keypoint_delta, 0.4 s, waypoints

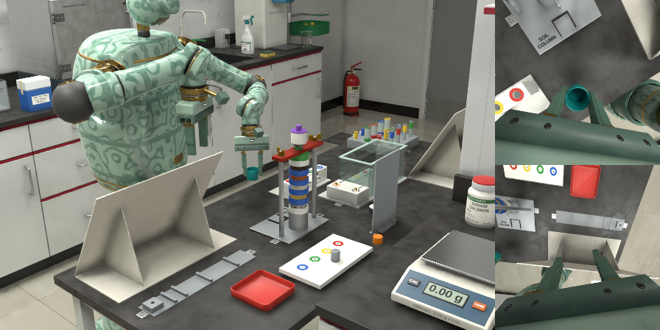R -136 454 1363, 0 100 1, -37 1 -93, 56. L -2 687 1771, 2 96 -27, -100 0 -6, 39. Base. Camera 794, -1 35 94, 100 3 0

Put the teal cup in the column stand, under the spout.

R500500500 L506510433547500489508500525 B500500500
